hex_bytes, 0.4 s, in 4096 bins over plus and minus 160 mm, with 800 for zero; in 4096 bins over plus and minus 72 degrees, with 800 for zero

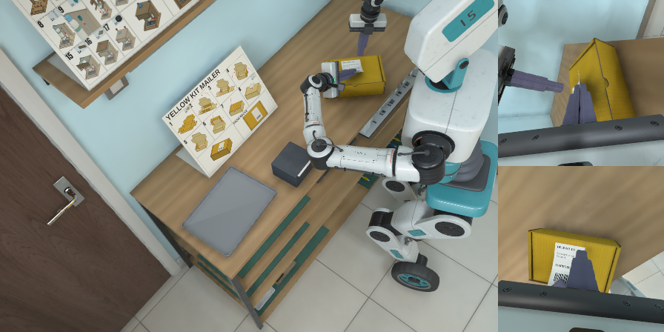R 248 1277 1333, -13 99 0, 99 13 -2, 0. L 206 1294 1243, 65 45 61, -1 81 -59, 0. Base. Camera 1400, -13 83 54, 99 15 0

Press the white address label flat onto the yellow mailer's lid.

77C7AD9AF800800800FFF7E5876826810805812FF7800800800
